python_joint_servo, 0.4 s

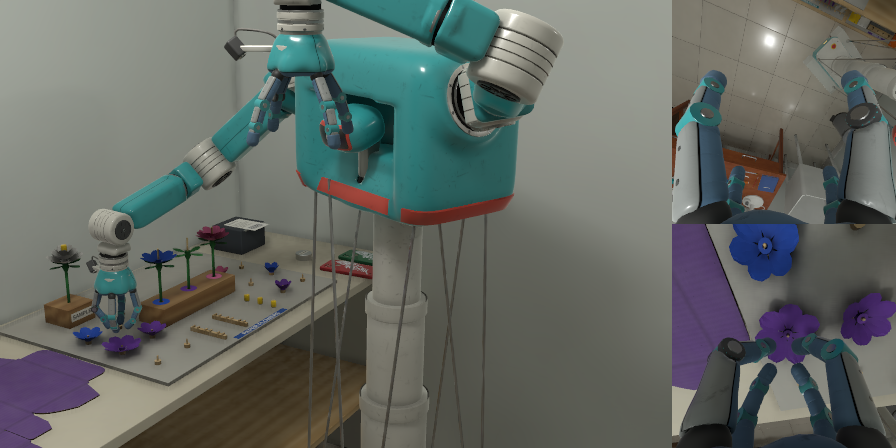R joints 26 40 -36 72 48 -77 -125, 447 -382 881, 0 -1 -100, -83 55 -1, 25, tips 0 -19 123, 19 0 123, 0 19 124, -20 0 123. L joints 89 72 -55 99 -71 111 -38, 425 313 1393, 0 0 -100, 0 -100 0, 126, tips 0 73 123, 73 0 123, 0 -73 123, -73 0 123. Torso joints 672. Base. Camera 1009 1225 1590, -55 -78 -29, -82 57 0
right.servo_j([0.454, 0.696, -0.631, 1.255, 0.843, -1.340, -2.189])
right.gripper.move(0.025)
right.move_thumb(0.000, -0.019, 0.123)
right.move_index(0.019, 0.000, 0.123)
right.move_middle(0.000, 0.019, 0.124)
right.move_ring(-0.020, 0.000, 0.123)
left.servo_j([1.557, 1.263, -0.955, 1.732, -1.245, 1.942, -0.667])
left.gripper.move(0.126)
left.move_thumb(0.000, 0.073, 0.123)
left.move_index(0.073, 0.000, 0.123)
left.move_middle(0.000, -0.073, 0.123)
left.move_ring(-0.073, 0.000, 0.123)
torso.move(0.672)
base.move(0.000, 0.000, 0.000)

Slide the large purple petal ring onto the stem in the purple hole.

right.servo_j([0.452, 0.697, -0.630, 1.258, 0.842, -1.341, -2.186])
right.gripper.move(0.052)
right.move_thumb(0.000, -0.036, 0.123)
right.move_index(0.036, 0.000, 0.124)
right.move_middle(0.000, 0.036, 0.124)
right.move_ring(-0.036, 0.000, 0.123)
